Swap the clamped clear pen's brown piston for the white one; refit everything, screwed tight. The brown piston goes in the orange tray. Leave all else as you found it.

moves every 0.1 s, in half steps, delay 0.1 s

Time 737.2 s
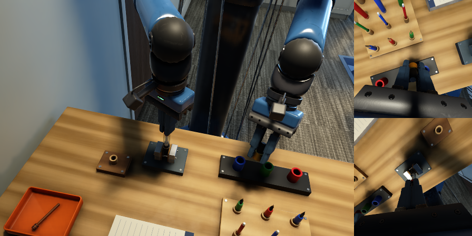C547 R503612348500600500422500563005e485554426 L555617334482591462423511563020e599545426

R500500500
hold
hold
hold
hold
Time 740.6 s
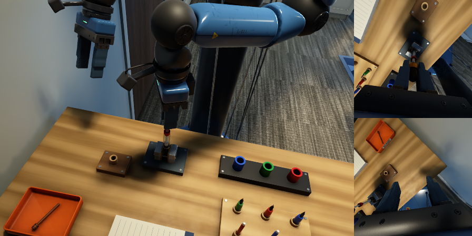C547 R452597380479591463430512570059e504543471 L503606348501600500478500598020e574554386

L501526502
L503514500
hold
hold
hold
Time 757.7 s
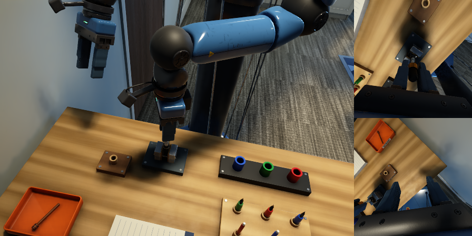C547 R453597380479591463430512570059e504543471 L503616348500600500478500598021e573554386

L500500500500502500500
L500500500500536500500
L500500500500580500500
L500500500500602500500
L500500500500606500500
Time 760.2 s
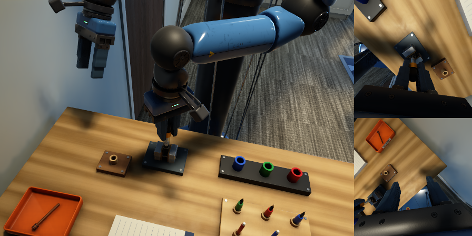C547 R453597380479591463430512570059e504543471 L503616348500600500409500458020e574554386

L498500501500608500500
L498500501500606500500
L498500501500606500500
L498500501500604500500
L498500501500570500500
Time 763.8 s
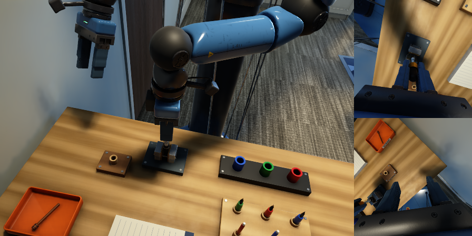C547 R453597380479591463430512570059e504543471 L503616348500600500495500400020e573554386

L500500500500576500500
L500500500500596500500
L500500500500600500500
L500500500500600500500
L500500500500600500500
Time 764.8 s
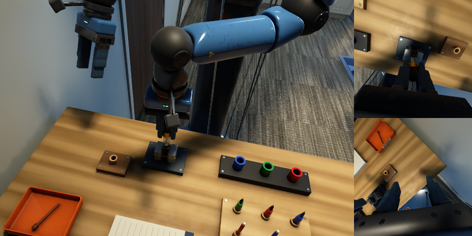C547 R453597380479591463430512570059e504543471 L503616348500600500402500520020e574554386

L500500500500578500500
L498500501500562500500
L500500500500546500500
L500500500500526500500
hold
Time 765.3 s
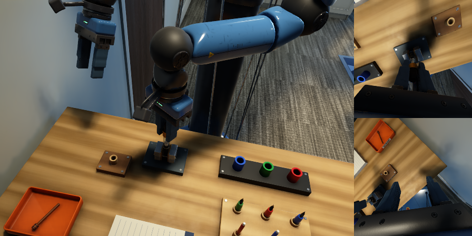C547 R453597380479591463430512570059e504543471 L503616348500600500429500571020e573554386

hold
L501500502500502500518
hold
hold
L500498500500500500500
hold
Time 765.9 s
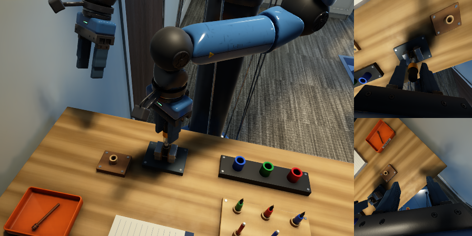C547 R453597380479591463430512570059e504543471 L503616348500600500431500572038e574554386

L500488500
L500474500
L500452500
L500434500500500500509
L516434495495494504500
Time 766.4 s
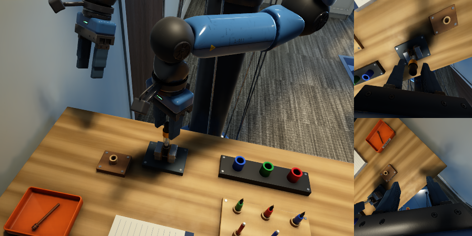C547 R453597380479591463430512570059e504543471 L503610348500600500431500572038e574554386

L537444490490488507520
L555464484487482512500
L566484481485478516513
L569494479483478517500
L569496479483478517512
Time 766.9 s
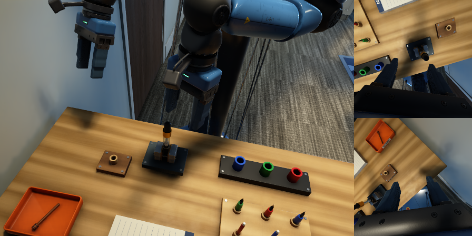C547 R453597380479591463430512570059e504543471 L514598345491599490422499563071e586554393

L567494480484478519500
L566494481484478519508
L560494480486480518500
L553494484489484516504
L539496489492488513500
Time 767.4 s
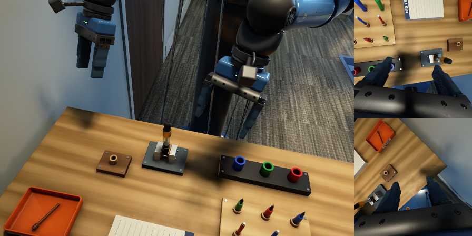C547 R453597380479591463430512570059e504543471 L532596339477594473412492546091e603549410

L526498491494492509500
L514498495
L504500499498498501500
hold
hold
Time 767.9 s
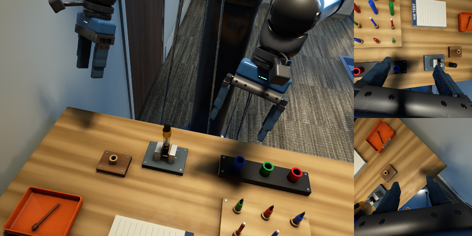C547 R453597380479591463430512570059e504543471 L539595337473590467409487540094e605546419

hold
hold
hold
hold
hold
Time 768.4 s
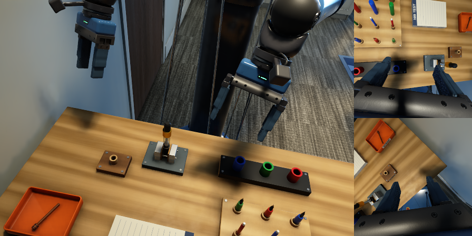C547 R453597380479591463430512570059e504543471 L539595338473590467409487540094e605546419

hold
hold
hold
hold
hold
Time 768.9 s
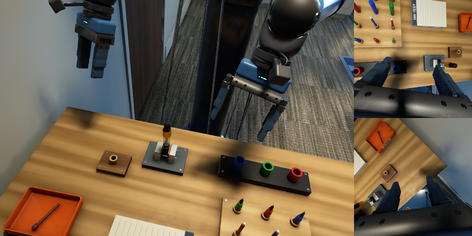C547 R453597380479591463430512570059e504543471 L539595338473590467409487540094e605546419

done
